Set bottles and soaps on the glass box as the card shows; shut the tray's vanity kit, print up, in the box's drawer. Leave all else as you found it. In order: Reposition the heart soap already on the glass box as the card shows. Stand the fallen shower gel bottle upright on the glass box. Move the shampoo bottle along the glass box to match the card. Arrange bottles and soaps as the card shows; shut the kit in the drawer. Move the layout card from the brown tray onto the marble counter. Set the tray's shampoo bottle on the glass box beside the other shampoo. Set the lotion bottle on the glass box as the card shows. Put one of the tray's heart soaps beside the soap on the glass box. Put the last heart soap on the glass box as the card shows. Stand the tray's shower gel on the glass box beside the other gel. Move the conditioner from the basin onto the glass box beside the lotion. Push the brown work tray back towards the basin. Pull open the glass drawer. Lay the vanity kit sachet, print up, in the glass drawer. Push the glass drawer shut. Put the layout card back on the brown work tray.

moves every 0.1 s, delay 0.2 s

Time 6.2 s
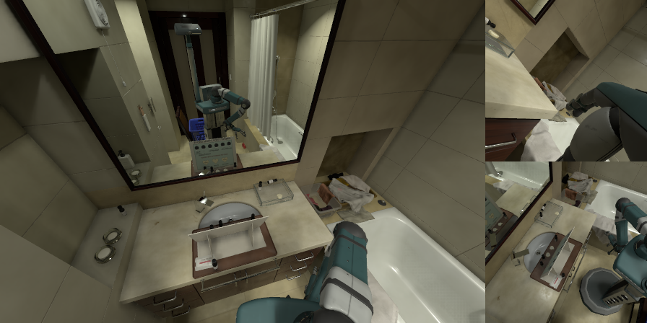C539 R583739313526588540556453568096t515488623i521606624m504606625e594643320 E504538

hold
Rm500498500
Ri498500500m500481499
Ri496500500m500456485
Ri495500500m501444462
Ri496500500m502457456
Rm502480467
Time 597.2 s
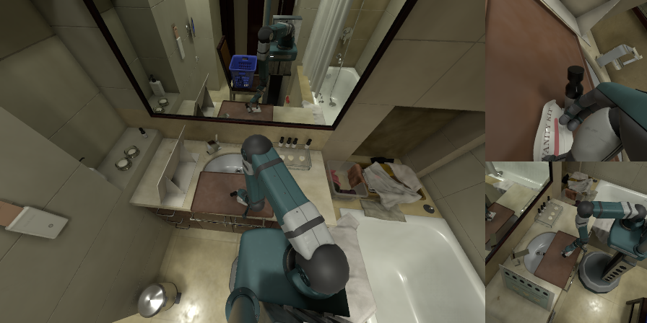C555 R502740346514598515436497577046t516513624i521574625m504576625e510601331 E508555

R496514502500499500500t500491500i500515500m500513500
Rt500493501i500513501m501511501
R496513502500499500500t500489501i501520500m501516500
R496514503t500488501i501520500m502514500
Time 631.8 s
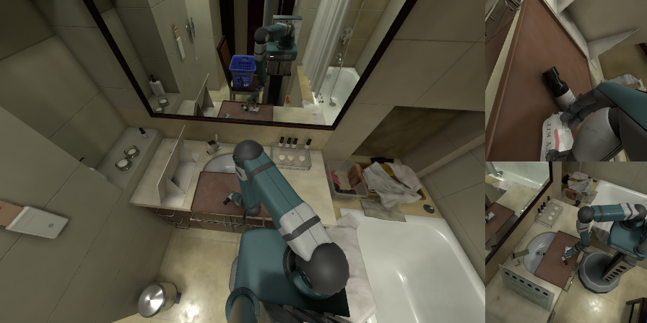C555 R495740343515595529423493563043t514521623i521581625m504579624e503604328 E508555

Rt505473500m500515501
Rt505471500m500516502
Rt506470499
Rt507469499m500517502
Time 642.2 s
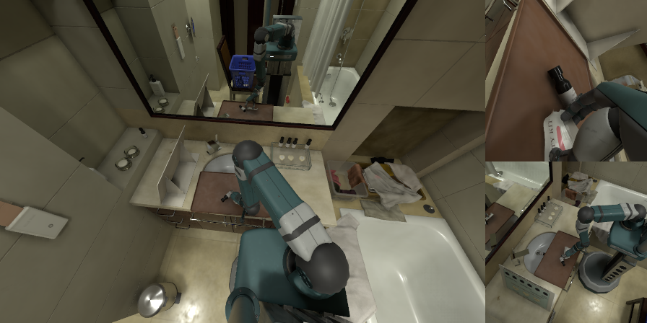C555 R493740345514595529422493563042t512525622i521581625m504585625e503604327 E508555

R499513499502500502500
R499514499503500502500t504485502m500498500
R498515500503500502500t505470502i500513500m501509500
R498515500503500502500t506465501i500515500m501511500
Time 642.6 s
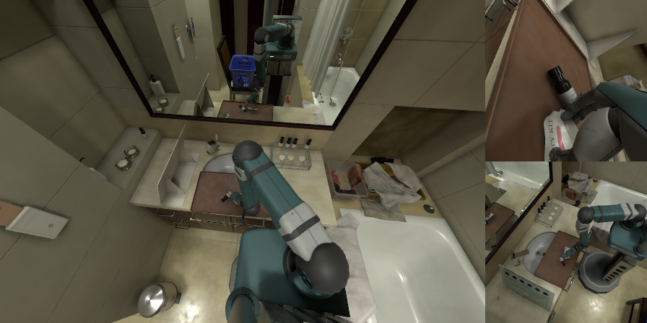C555 R494740345513594530423491563042t511526622i521581625m504585625e503605328 E508555

R498515499503500503500t507461500i500514499m501511499
Rt507458498i500509499m500506499
Rt508457497i500505499m500502500
Rt508454495m500498501
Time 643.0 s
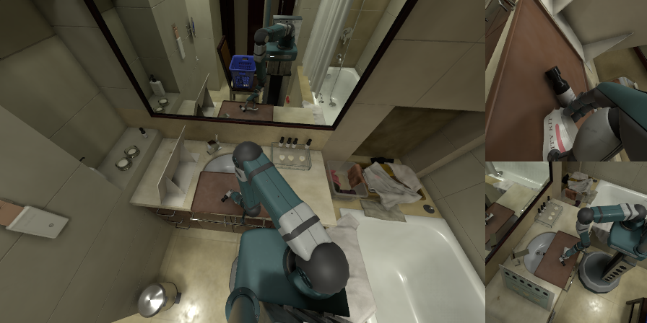C555 R493740346511594533423487562058t513521623i521594625m504595625e504606328 E508555

R500518496t509452493i500502500m500497501
Rt509450491i500501500m500497500
R501518495t509447488
R502518494t508446487i501500500
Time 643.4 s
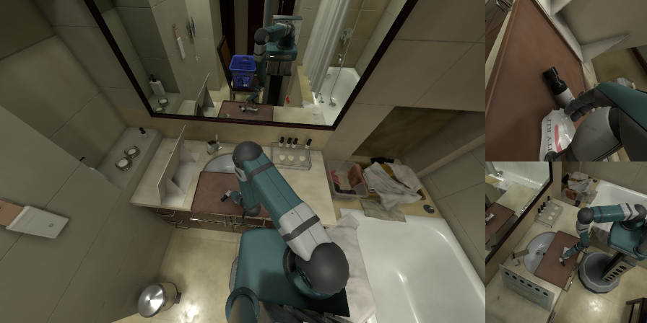C555 R493739346511594534423487562061t515519626i521596625m504594626e504605328 E508555

hold
Rt508449486i501500499
hold
Rt509450486i500501499
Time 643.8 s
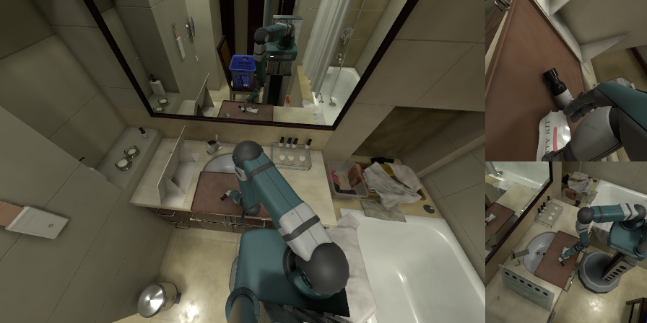C555 R493738347511593534423487562062t516516626i522593626m504593625e504605328 E508555

R504519491t509451486
Rt502474496i499494501m500498500
R504518490t500494499i499488501m500494500
Rt500507498i499482500m500491499
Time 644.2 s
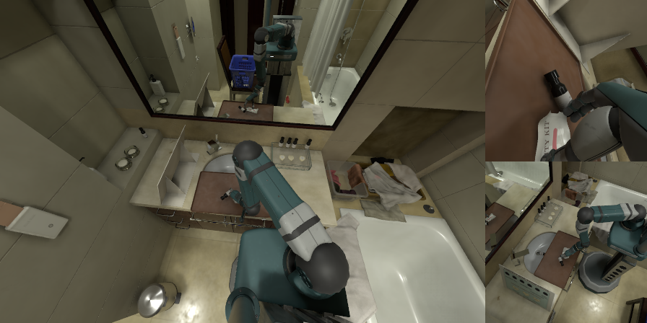C555 R493738347511594534423487562062t516516627i522592625m504593625e504604328 E508555

R501516495t501479498i500505500m500502500
Rt502470498
Rt505464498
Rt506462497
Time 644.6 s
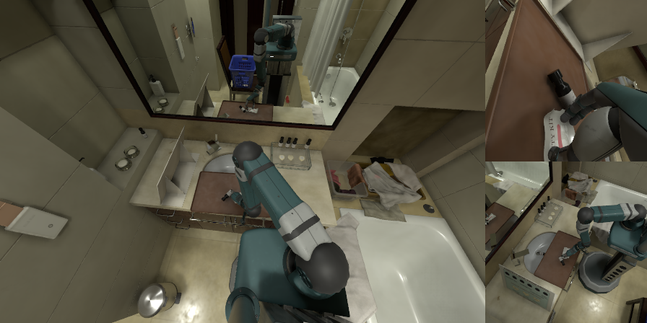C555 R494739345511594533423487562051t512523623i521588626m504591625e503606328 E508555

Rt507462497
Rt507461496
Rt507459495
Rt508458494
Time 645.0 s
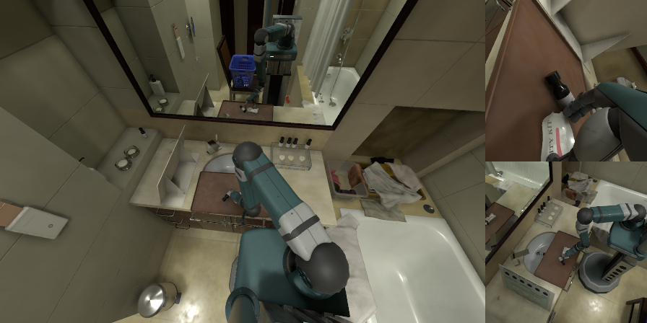C555 R493739346511593534423487562060t512517623i521592626m504592625e503606328 E508555

Rt509460494
Rt511461493
Rt512463494
Rt512465494
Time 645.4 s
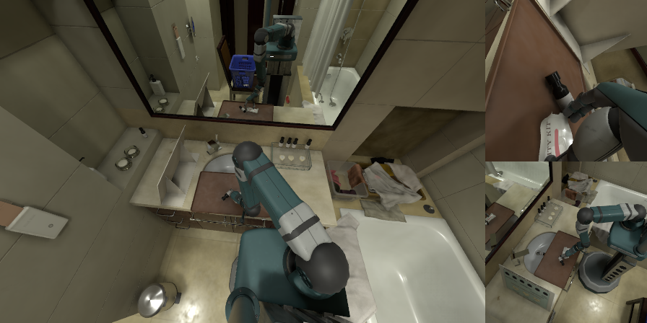C555 R493739346511593534423486562061t513515625i521592626m504592625e504606328 E508555

Rt513467495
Rt514469495
Rt514471495m499502500
Rt513472496
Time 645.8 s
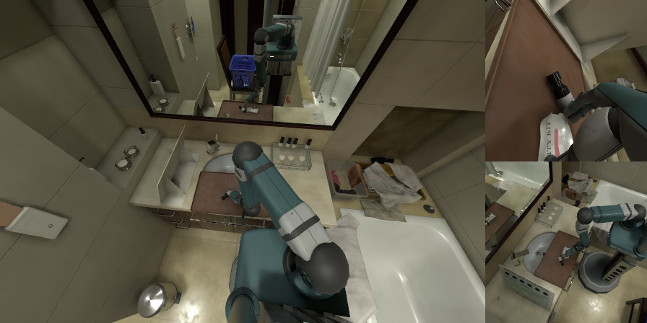C555 R493739346511593534423487562061t513516624i521592626m504592625e503606327 E508555

Rt512473497
Rt511472497
Rt510472498
Rt509472498m501502501
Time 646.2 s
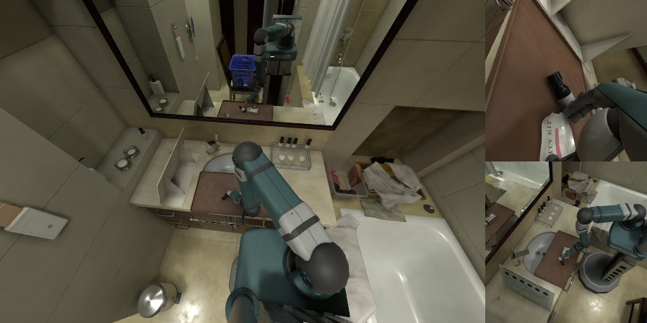C555 R493739346511593534422487562060t512517623i521592626m503592625e503606327 E508555

Rt508472498
Rt506472497m501502500
hold
hold
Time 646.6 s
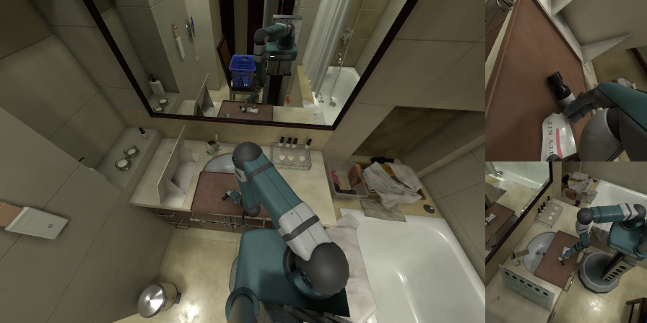C555 R493740346511593534422486562060t511517622i521592626m504592626e503606327 E508555

hold
hold
hold
hold
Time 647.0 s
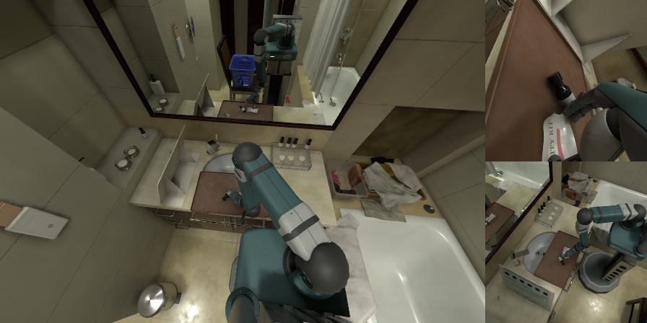C555 R493740345511593534423486562060t510517621i521592626m504593625e503607327 E508555

hold
hold
hold
hold
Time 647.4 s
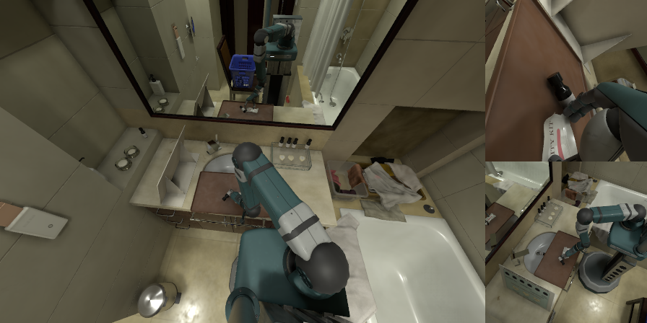C555 R493740345511593534423486562060t510517621i521592626m504593625e503607327 E508555

hold
hold
hold
hold
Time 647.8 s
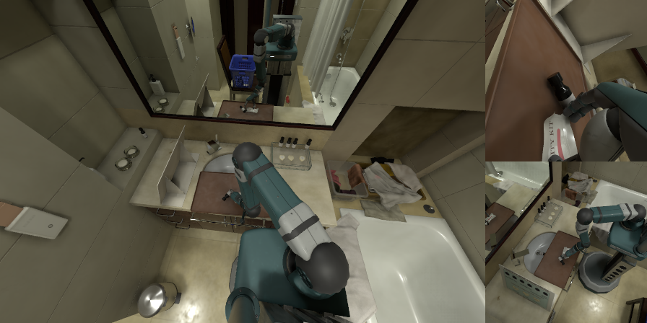C555 R493740345511593534423486562060t510517621i521592626m504593625e503607327 E508555

hold
hold
hold
Rm499502500
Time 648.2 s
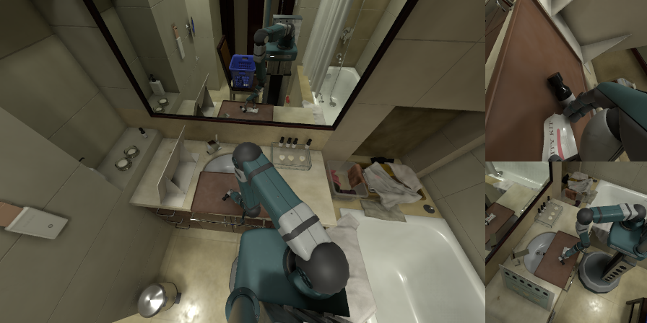C555 R493740345511593534423486562060t510517621i521592626m504593625e503607327 E508555

hold
hold
Rm500502500
hold
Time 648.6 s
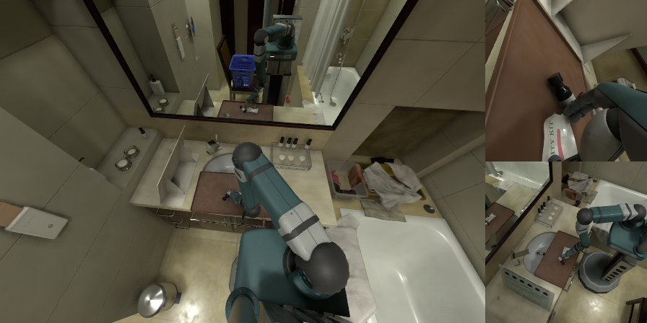C555 R493740345511593534423486562060t510517621i521592626m504593625e503607327 E508555

hold
hold
Rm501502500
hold
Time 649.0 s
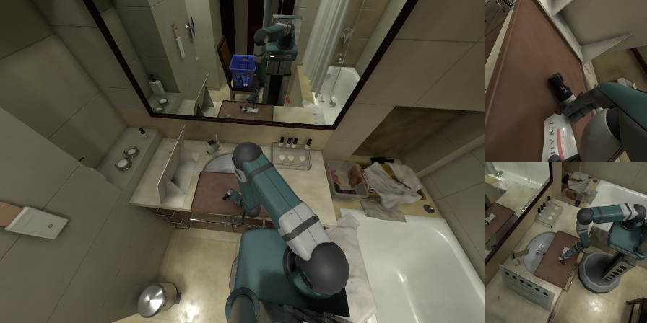C555 R493740345511593534423486562060t510517621i521592626m504593625e503607327 E508555

hold
R501511495
R501511496499500500500
R501511496498500500500
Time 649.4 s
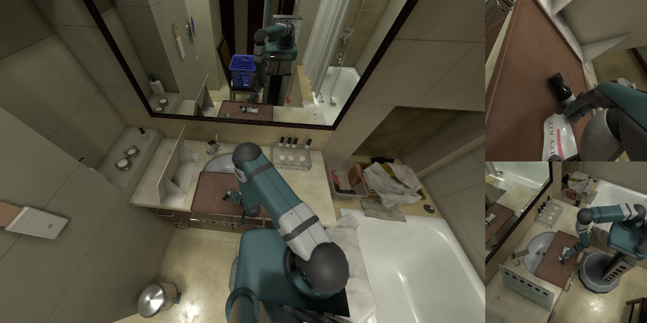C555 R493740345511593534423486562060t510517621i521592626m504593625e503607327 E508555

R500511496
R500511497
R500511497
R500511497498501500500
